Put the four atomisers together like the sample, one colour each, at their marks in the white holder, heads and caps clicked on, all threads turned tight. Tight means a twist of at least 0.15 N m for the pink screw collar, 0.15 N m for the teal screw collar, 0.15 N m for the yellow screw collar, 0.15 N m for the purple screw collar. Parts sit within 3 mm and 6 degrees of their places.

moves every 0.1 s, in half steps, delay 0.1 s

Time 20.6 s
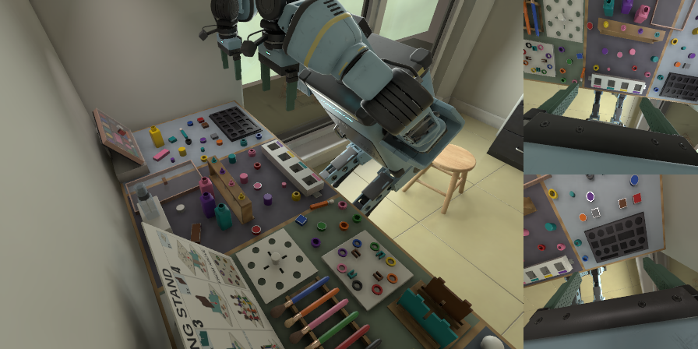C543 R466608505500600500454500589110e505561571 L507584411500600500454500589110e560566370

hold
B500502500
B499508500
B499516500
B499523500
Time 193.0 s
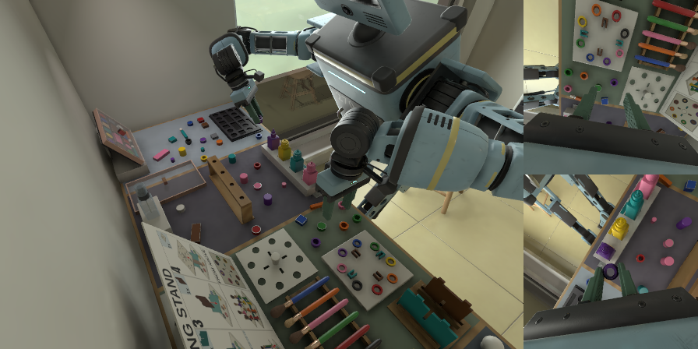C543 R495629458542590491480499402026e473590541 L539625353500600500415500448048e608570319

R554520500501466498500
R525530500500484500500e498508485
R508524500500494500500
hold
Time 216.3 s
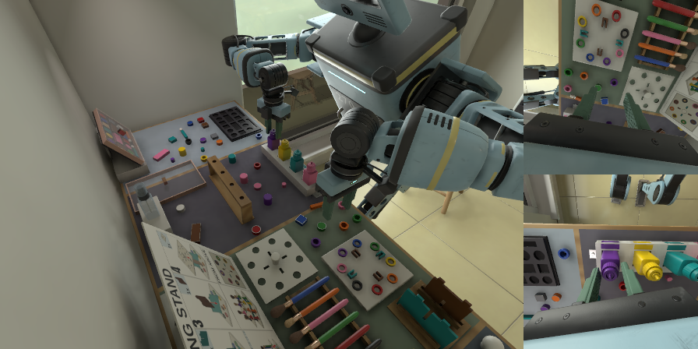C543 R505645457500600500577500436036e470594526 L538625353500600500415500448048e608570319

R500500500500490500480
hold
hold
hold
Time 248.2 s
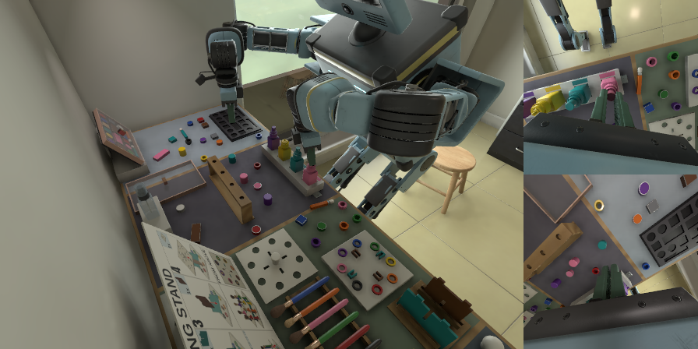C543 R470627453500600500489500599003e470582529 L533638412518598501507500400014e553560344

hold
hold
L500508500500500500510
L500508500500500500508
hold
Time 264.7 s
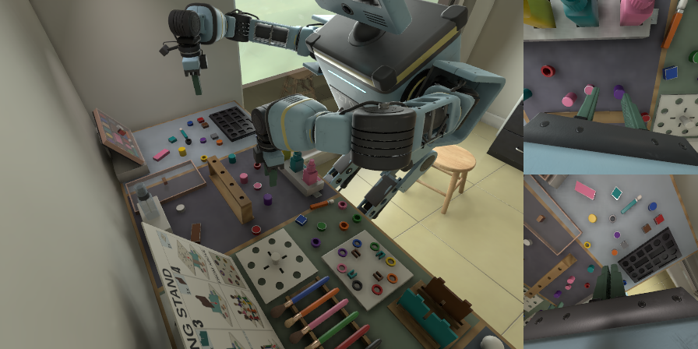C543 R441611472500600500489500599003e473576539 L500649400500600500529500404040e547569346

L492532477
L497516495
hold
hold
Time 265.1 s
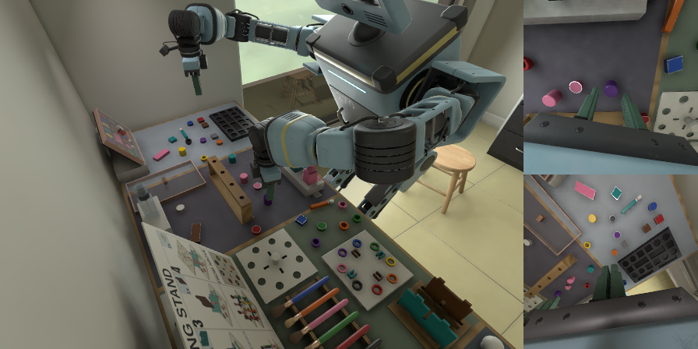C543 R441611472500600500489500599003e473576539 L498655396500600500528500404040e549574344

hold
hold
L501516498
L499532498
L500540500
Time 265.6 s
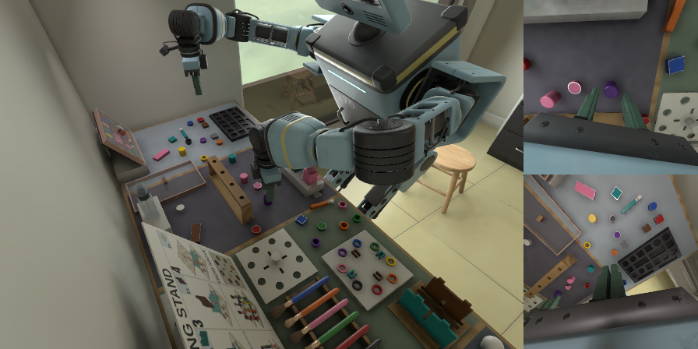C543 R441611472500600500489500599003e473576539 L499657395500600500528500404040e549574343

L500536500
L500522500
L500508500
hold
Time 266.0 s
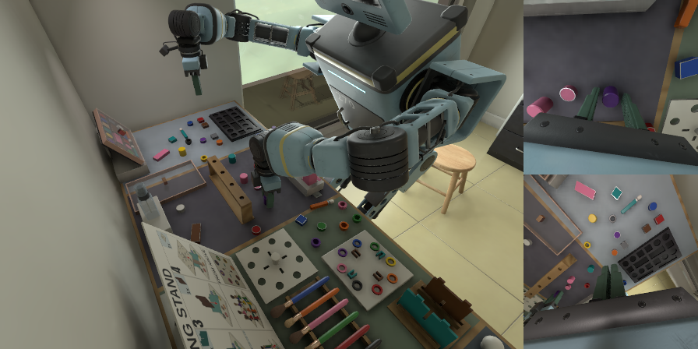C543 R441611472500600500489500599003e473576539 L498663395500600500528500404040e548578344

L500500500500500500481
hold
hold
hold
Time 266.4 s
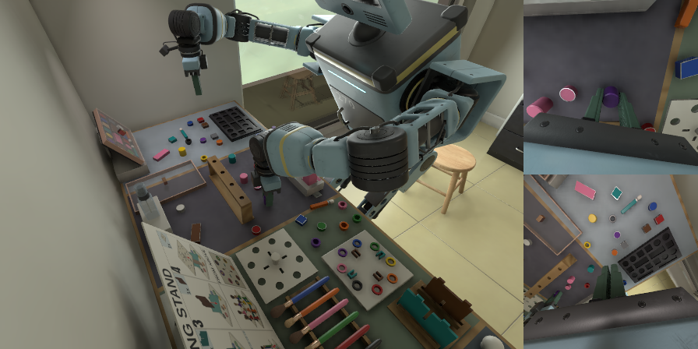C543 R441611472500600500489500599003e473576539 L498663395500600500528500404026e547579344

hold
L500500500500500500492
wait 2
L501478502
L501452511
Re500502500 L503426538e494454517
Re500494500 L505412569e480444536
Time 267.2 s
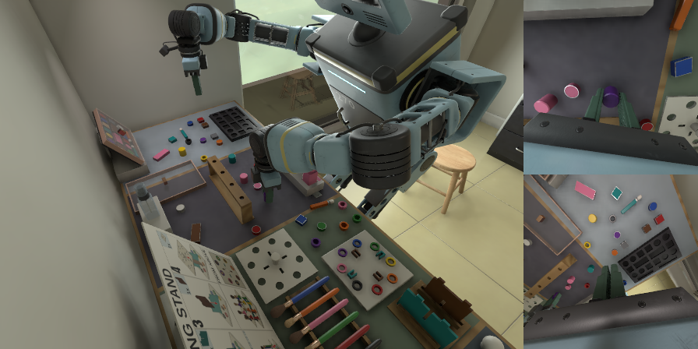C543 R441611472500600500489500599003e473576539 L499658396499600500528500404026e548576344

L508418595
L510432612
L510442618
L510444620
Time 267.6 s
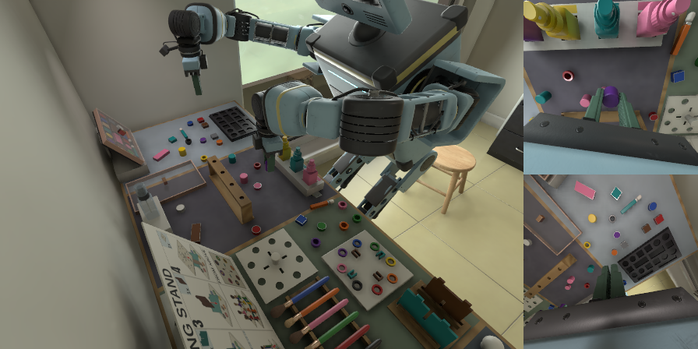C543 R441611472500600500489500599003e473576539 L500641415499600500528500404026e542565354

L510448618
L510452618e468472593
L509462614e473474594
L510480604
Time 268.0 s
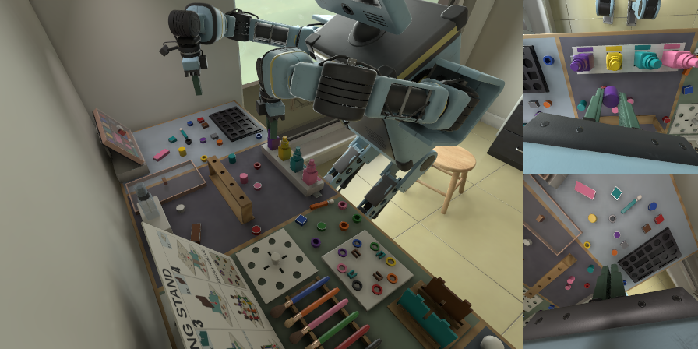C543 R441611472500600500489500599003e473576539 L503630441500600499528500404026e534559373

L508506570
L504524534e486526523
L499520510
hold
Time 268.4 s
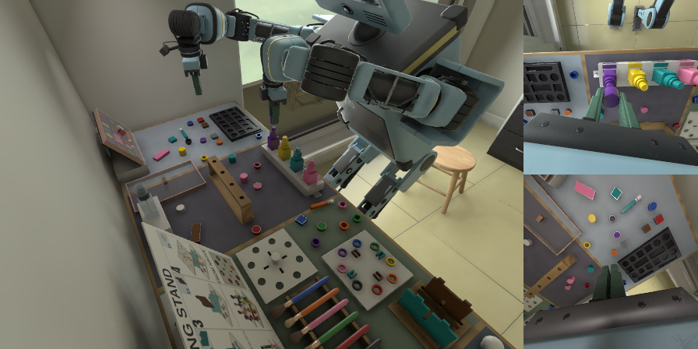C543 R441611472500600500489500599003e473576539 L505630457500600499528500404026e530559386

hold
hold
hold
hold
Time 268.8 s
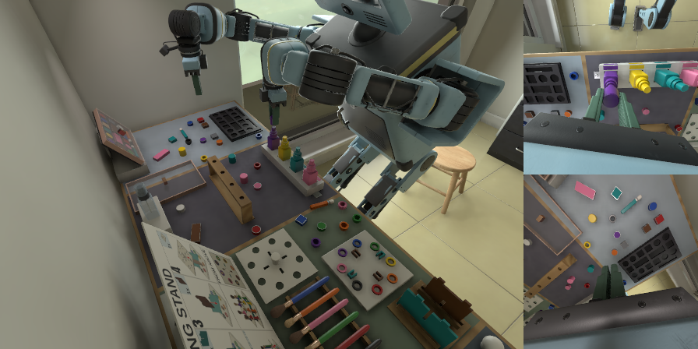C543 R441611472500600500489500599003e473576539 L505631458499600500528500404026e530561386

L498508499
L496514499
L496518499
L499520498
L501520498
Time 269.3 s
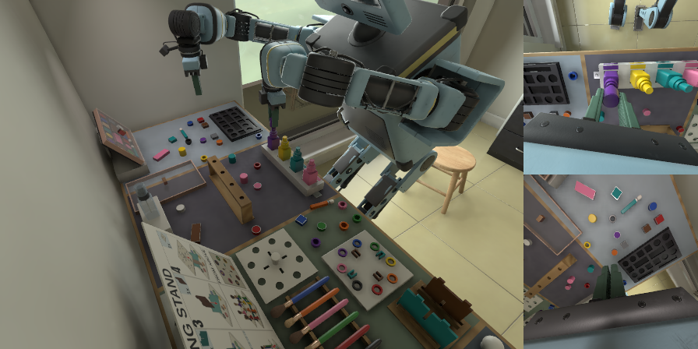C543 R441611472500600500489500599003e473576539 L504633457500600500528500404026e529562386

L500518500
L499516502
L500514500
L500514500
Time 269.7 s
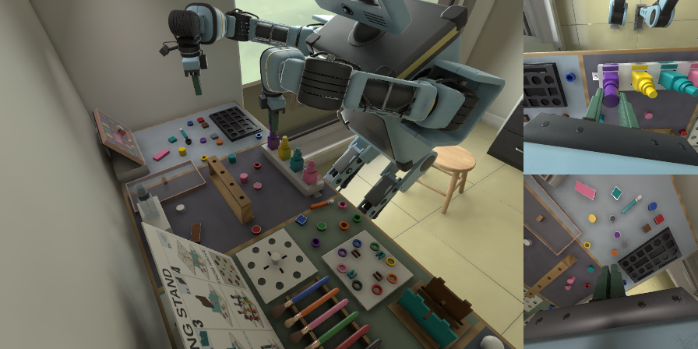C543 R441611472500600500489500599003e473576539 L504637457500600500528500404026e529564387

L500512500
hold
L500500500500500500510
L500500500500500500508
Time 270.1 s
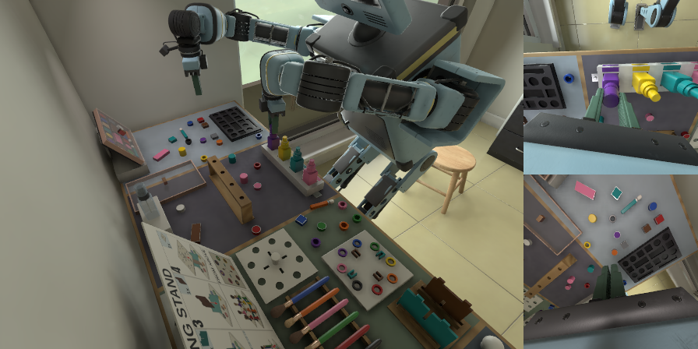C543 R441611472500600500489500599003e473576539 L504639457500600500528500404026e528565387

hold
hold
L500498500
L500486500
L500472500
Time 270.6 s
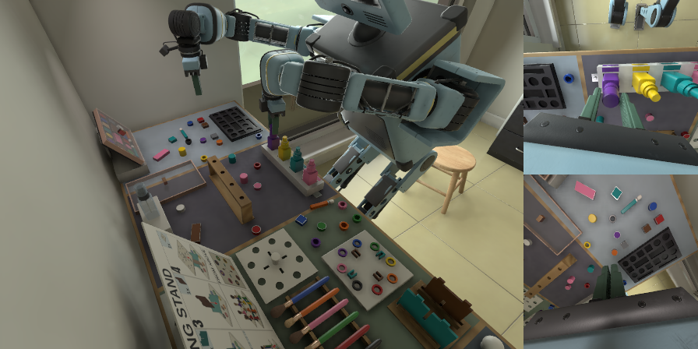C543 R441611472500600500489500599003e473576539 L504639457500600500528500404034e529565387

L500466500
L500470500501500498500
L500482500
hold
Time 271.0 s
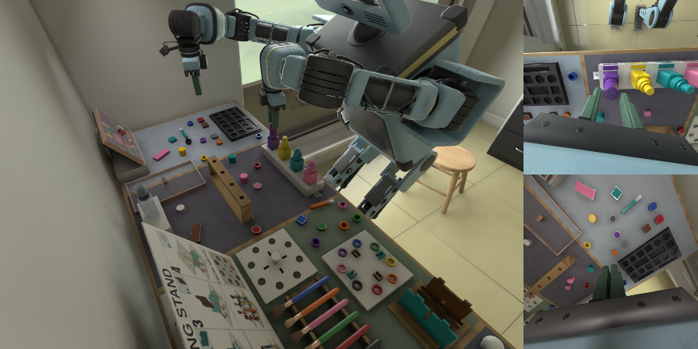C543 R441611472500600500489500599003e473576539 L504633457500600500528500404034e529562386

L500498500
L500500500500500500478
L500500500
hold
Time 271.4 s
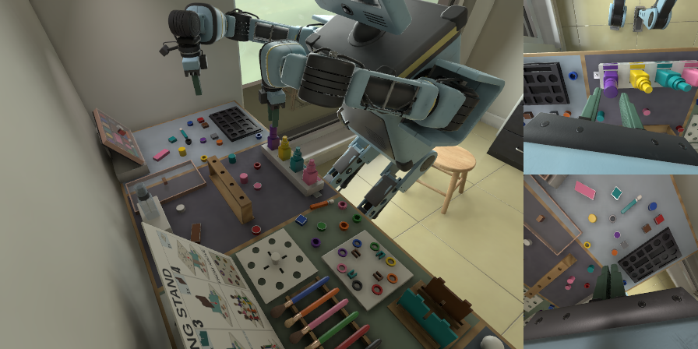C543 R441611472500600500489500599003e473576539 L504632457500600500528500404027e530562386

hold
L500502500
L500508500
L500516500
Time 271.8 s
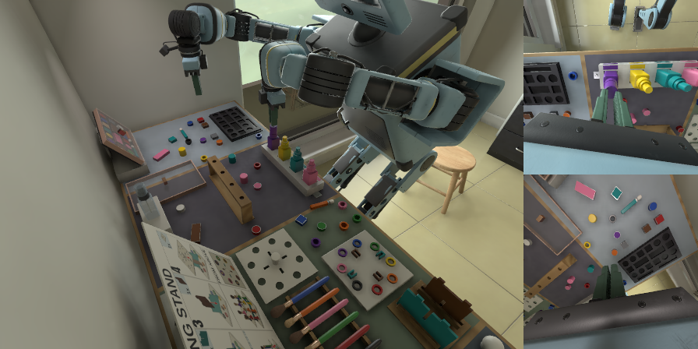C543 R441611472500600500489500599003e473576539 L504632457500600500528500404012e530562386

L500520500
L500520500
L500524500
L500532500
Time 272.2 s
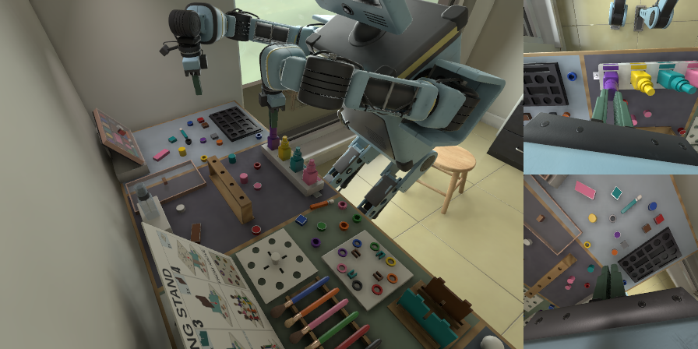C543 R441610472500600500489500599003e473576539 L504634457500600500528500404012e529563386

L500534500
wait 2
L500512500
L498490499
L492460498500504500500
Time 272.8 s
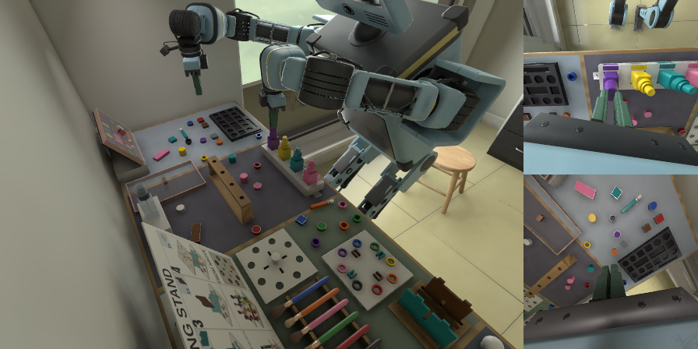C543 R441611472500600500489500599003e473576539 L504635457500600500528500404012e529563386

L481442493501508502528
L458474485500516506500
L433522480497524510500
L417554476497532510500
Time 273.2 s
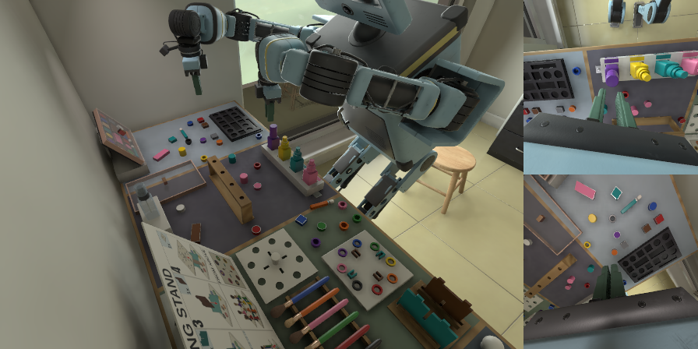C543 R441610472500600500489500599003e473576539 L499627456498600500521501402026e530561385

L411564475499534512500
L412570473501534513500
L413568475501534513500
L419566479501532513500
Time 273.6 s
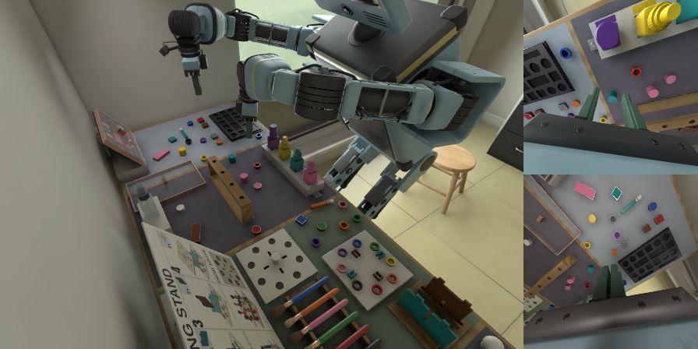C543 R441611472500600500489500599003e473576539 L481640451490600501497500400040e527571386

R500500500 L432562482501528511500
L455548488500518508500
L479534494501508504500
L494516500
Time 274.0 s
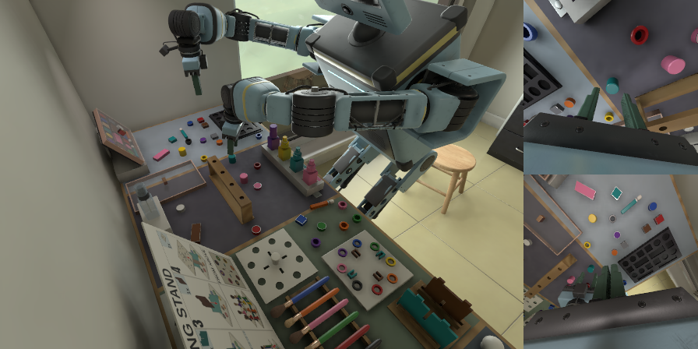C543 R441611472500600500489500599003e473576539 L466653447484599504477500403040e525582389

hold
hold
hold
hold
L501516498
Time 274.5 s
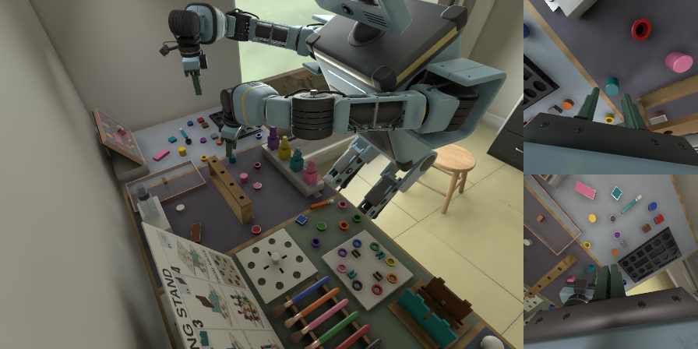C543 R441610472500600500489500599003e473576539 L466655447483599505476500403040e525584389

L499532498
L498538499
L500534500
L500520500
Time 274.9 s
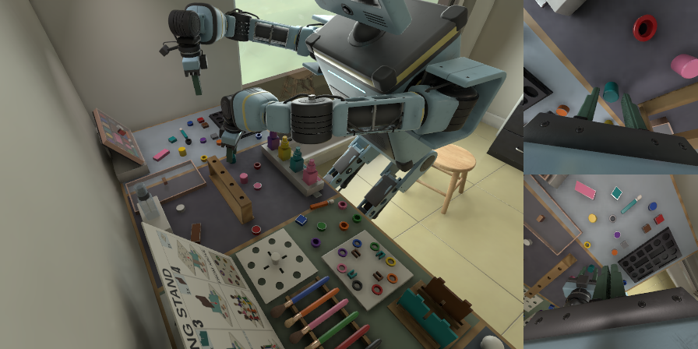C543 R441611472500600500489500599003e473576539 L465662446484599505476501403040e525588390

L500506500
hold
L500500500500500500481
hold
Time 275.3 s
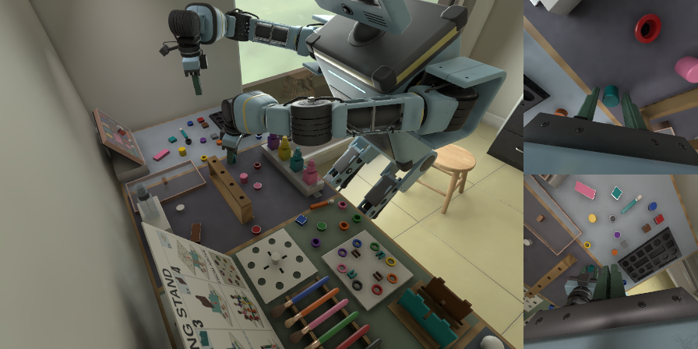C543 R441611472500600500489500599003e473576539 L465663446483599505476501403034e525588390

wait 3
L500500500500500500492
hold
hold
L504478499
L514454495e502460486
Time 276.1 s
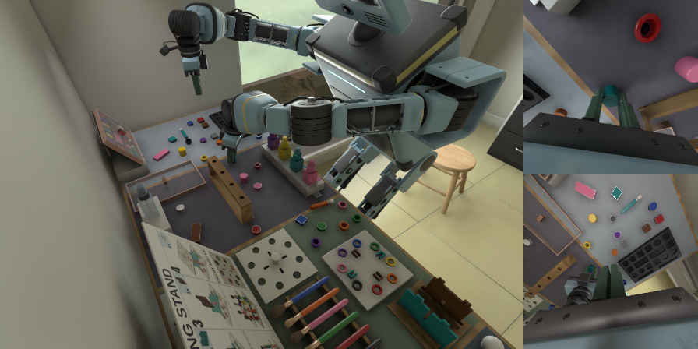C543 R441611472500600500489500599003e473576539 L466662446484599505476501403026e525588390

L543434484
L577424475
L599426468500500500500
L609432464
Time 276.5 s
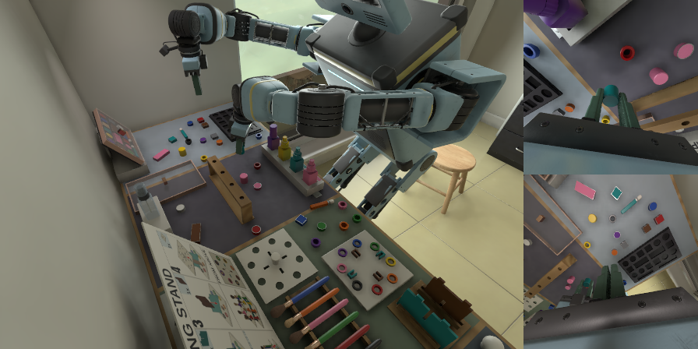C543 R441611472500600500489500599003e473576539 L477648442483598505477500403026e528577380

L612438465
L613440463
L613442463
L613446463e556446444
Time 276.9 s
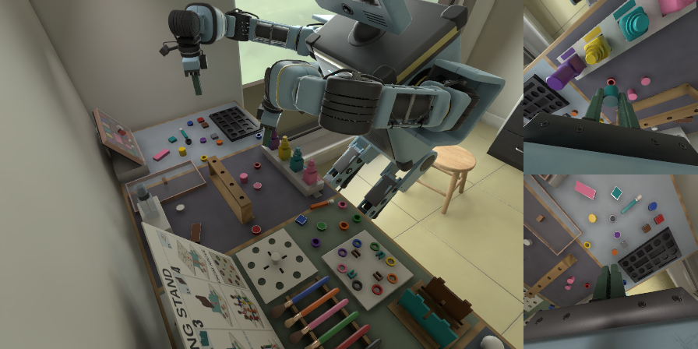C543 R441611472500600500489500599003e473576539 L501634434482598504477500403026e537563364

L610458465e554456450
L599474470
L565502480
L534524490
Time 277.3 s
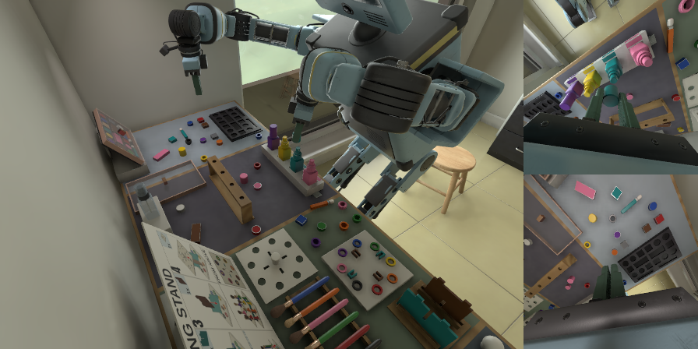C543 R441610472500600500489500599003e473576539 L523627427482598504477500403026e548554353

L511522497
hold
hold
hold
L500500500
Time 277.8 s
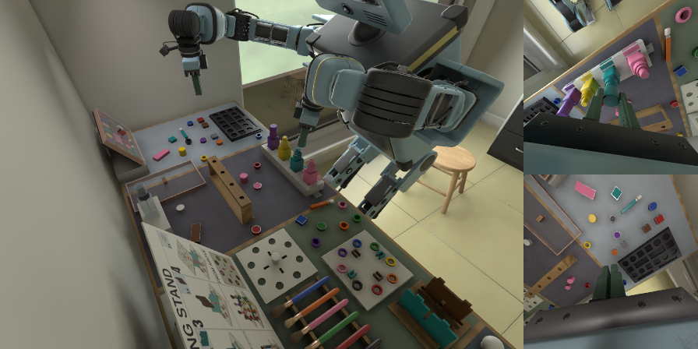C543 R441611472500600500489500599003e473576539 L526630426483598504477500403026e549556351

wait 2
L489500501
L479502503
L483506502
L494510500
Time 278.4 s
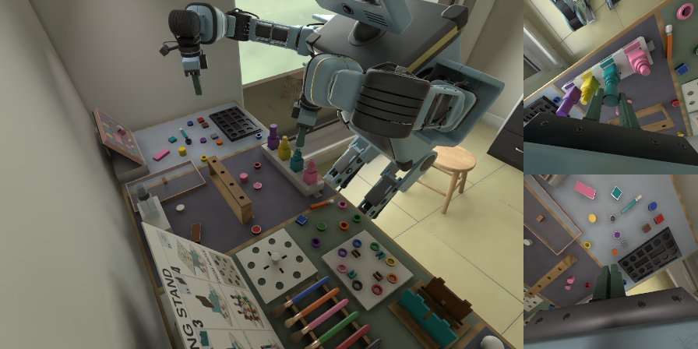C543 R441610472500600500489500599003e473576539 L524630427483599504477500403026e548556351

L500516500
L502520501
L500520500
L500518500
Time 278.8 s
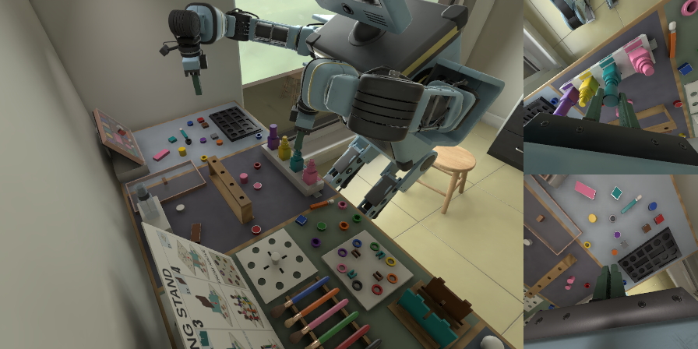C543 R441610472500600500489500599003e473576539 L523633427483598504477500403026e547558352

L500516500
L500514500
L500512500e497502505
L499510502e497498505
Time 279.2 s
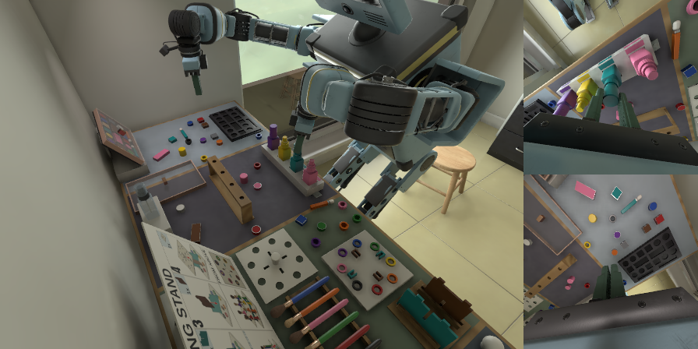C543 R441611472500600500489500599003e473576539 L523637427483598504477500403026e546560352

L500506500
L500502500500500500510
L500502500500500500508
L500500500
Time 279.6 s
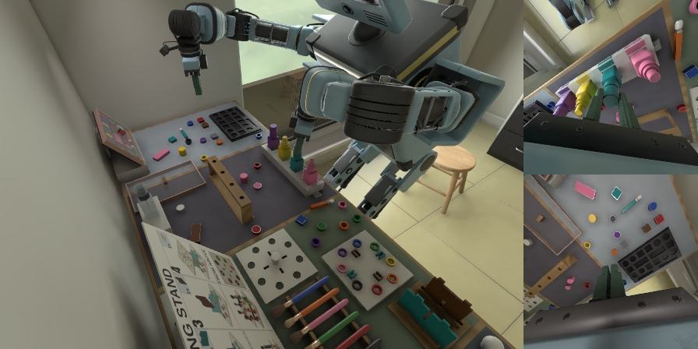C543 R441611472500600500489500599003e473576539 L523639427483598504477500403035e545560353

hold
L500496500
L502482501500500494500
L500470500497500487500
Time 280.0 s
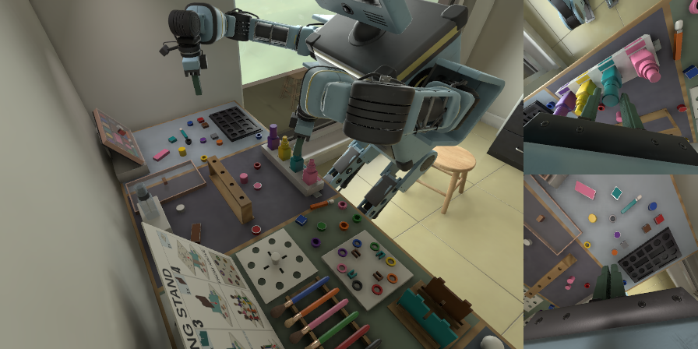C543 R441611472500600500489500599003e473576539 L523638427483598504477500403034e545560353

L501468498495500480500
L502476501494500476500
L502486501494500482500
hold
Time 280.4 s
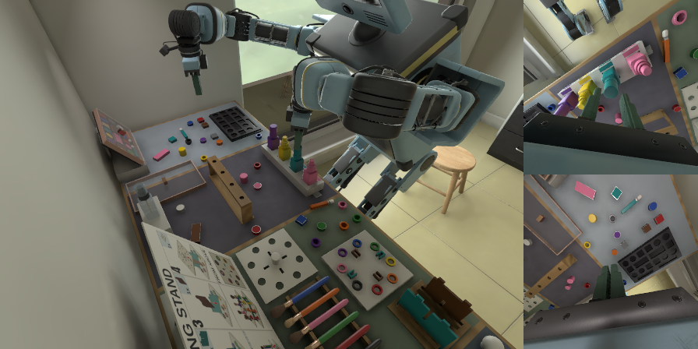C543 R441611472500600500489500599003e473576539 L523632427497600501477500403034e545558354

hold
hold
L500500500500500500478
hold
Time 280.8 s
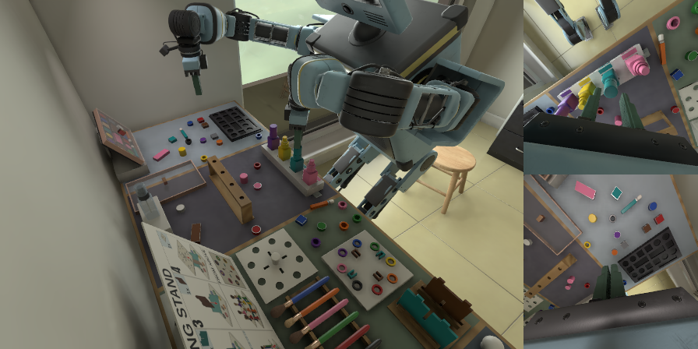C543 R441611472500600500489500599003e473576539 L523632427500600500477499403034e544558355

hold
hold
L500506500
L500514500
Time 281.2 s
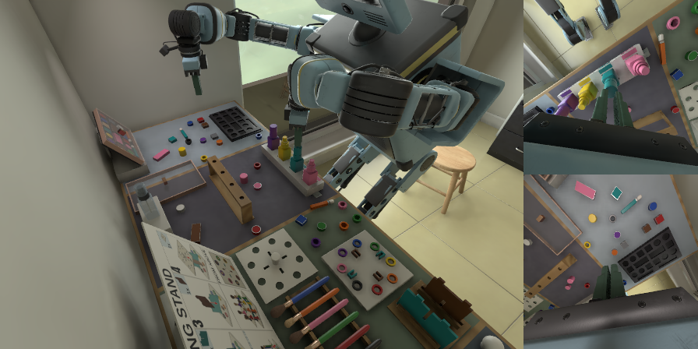C543 R441611472500600500489500599003e473576539 L523632427500600500477499403012e544558355

L500518500
L500518500
L500518500
L500526500
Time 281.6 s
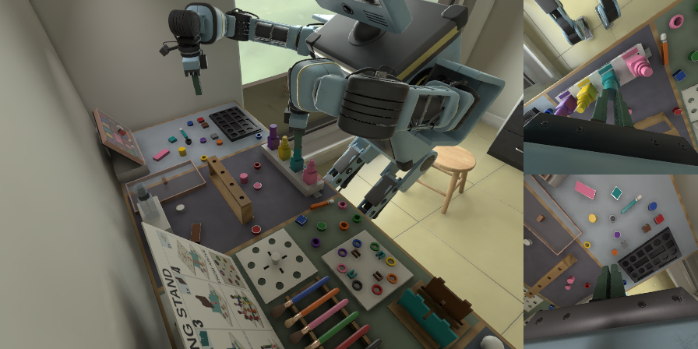C543 R441610472500600500489500599003e473576539 L523634427499600500477499403012e543560355

L500530500501500498500
hold
hold
hold
hold
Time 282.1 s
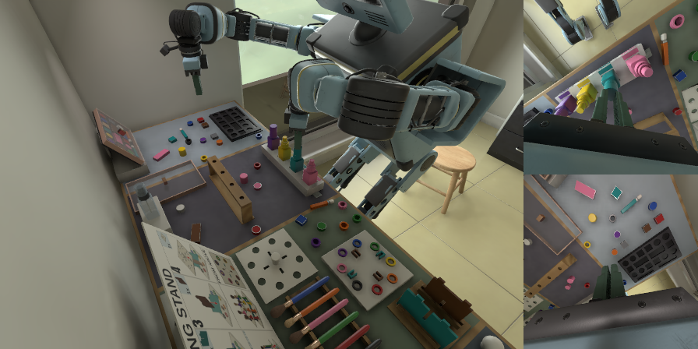C543 R441610472500600500489500599003e473576539 L523635427499600500477499403012e543560355

L500510500
L498486499
L490458497e513474497
L476442496502500501528
L451476491
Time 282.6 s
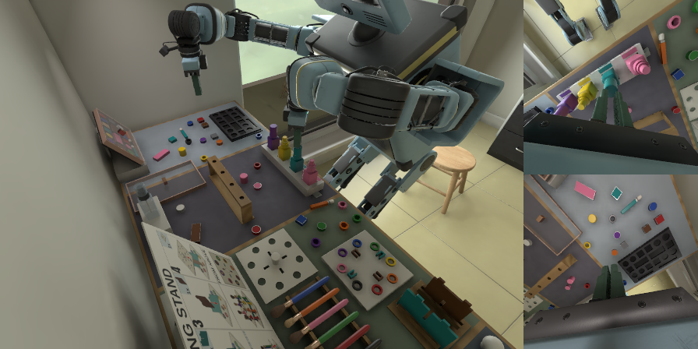C543 R440611472500600500489500599003e473576539 L522631427500600500477500403012e544558355

L421524486
L403556483
L397566483
L397570483
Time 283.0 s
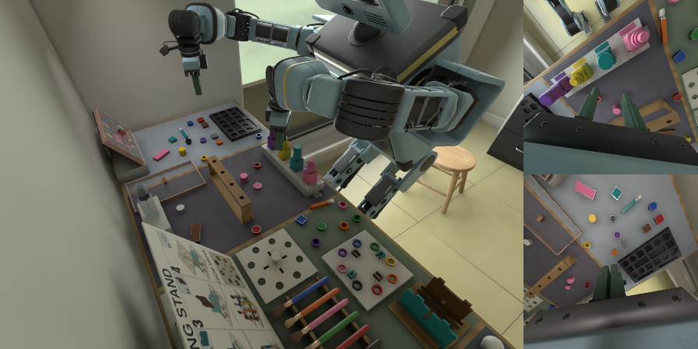C543 R441611472500600500489500599003e473576539 L507632424501600500477501403040e541562357

L399570484
L407568484e469548539
L421564486
L449550491
